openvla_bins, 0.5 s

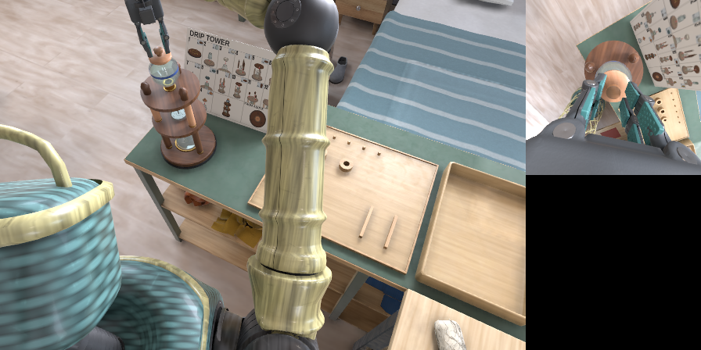R -291 -356 964, 1 54 84, 94 -29 18, 35. Camera 1065, -2 -55 -84

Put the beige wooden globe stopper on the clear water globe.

141 137 77 128 128 128 139
